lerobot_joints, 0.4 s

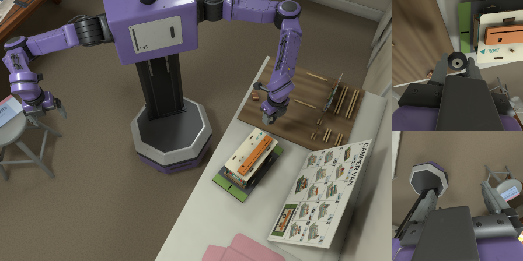R joints 135 108 68 124 -26 -152 82, 330 -460 231, 0 0 -100, 0 -100 0, 94. L joints 94 65 85 97 -53 -109 86, 518 347 152, -1 0 -100, 33 -94 -1, 39. Torso joints 740. Base. Camera 1124 -91 1298, -48 11 -87, 27 96 -3
{"right_j1.pos": 134.6, "right_j2.pos": 108.3, "right_j3.pos": 67.8, "right_j4.pos": 124.2, "right_j5.pos": -25.8, "right_j6.pos": -151.8, "right_j7.pos": 82.1, "right_grip.pos": 100, "left_j1.pos": 94.3, "left_j2.pos": 65.0, "left_j3.pos": 85.5, "left_j4.pos": 96.7, "left_j5.pos": -53.2, "left_j6.pos": -108.9, "left_j7.pos": 86.0, "left_grip.pos": 41, "t1.pos": 739.7, "forward.pos": 0.0, "left.pos": 0.0, "turn_left.pos": 0.0}

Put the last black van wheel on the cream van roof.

{"right_j1.pos": 134.5, "right_j2.pos": 108.3, "right_j3.pos": 68.0, "right_j4.pos": 124.3, "right_j5.pos": -25.6, "right_j6.pos": -151.9, "right_j7.pos": 82.2, "right_grip.pos": 100, "left_j1.pos": 96.6, "left_j2.pos": 46.2, "left_j3.pos": 83.1, "left_j4.pos": 82.8, "left_j5.pos": -51.2, "left_j6.pos": -107.3, "left_j7.pos": 103.3, "left_grip.pos": 31, "t1.pos": 739.3, "forward.pos": 0.0, "left.pos": 0.0, "turn_left.pos": 0.0}
